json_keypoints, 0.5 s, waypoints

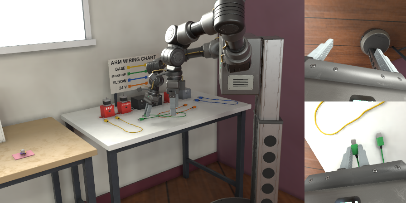R 552 -75 59, 29 17 -94, 53 -85 1, 16. L 332 467 260, 0 0 -100, 0 -100 0, 110. Base. Camera 205 1721 636, 16 -95 -26, -99 -16 -4
{"right": {"points": [516.9, -96.4, 171.4, 542.6, -60.2, 58.5, 561.5, -90.8, 58.7]}, "left": {"points": [331.8, 467.2, 380.0, 331.7, 402.1, 260.0, 331.7, 532.1, 260.0]}, "base": [0.0, 0.0, 0.000]}

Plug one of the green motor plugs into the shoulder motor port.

{"right": {"points": [579.5, -145.4, 209.1, 621.4, -139.3, 96.3, 619.5, -159.5, 96.4]}, "left": {"points": [332.2, 467.0, 380.6, 332.1, 402.0, 260.6, 332.1, 532.0, 260.6]}, "base": [0.2, 0.0, -0.001]}
